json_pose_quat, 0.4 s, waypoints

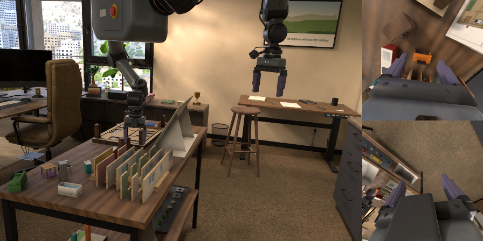R 367 -388 402, 0 0 -100, 0 -100 0, 94. L 117 153 89, 0 0 -100, 78 -63 0, 78. Base. Camera -552 -998 544, 62 74 -25, 78 -63 5
{"right": {"position": [0.367, -0.388, 0.402], "rotation": [0.000, 1.000, 0.000, 0.000], "gripper": 0.094}, "left": {"position": [0.117, 0.153, 0.089], "rotation": [0.000, -0.902, -0.432, -0.001], "gripper": 0.078}, "base": [0.000, 0.000, 0.000]}

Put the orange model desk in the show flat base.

{"left": {"position": [0.110, 0.145, 0.038], "rotation": [0.000, -0.905, -0.425, -0.001]}}
